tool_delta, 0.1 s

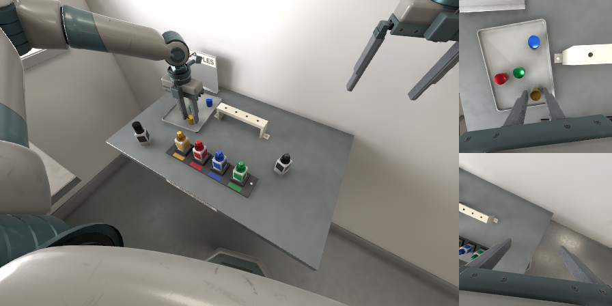R 364 268 379, 0 100 0, 97 0 -25, 128. L -153 505 530, 0 100 0, 91 0 -42, 39. Base. Camera 536, 0 81 58, 100 0 0

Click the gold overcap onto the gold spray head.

L500500500 B500500500
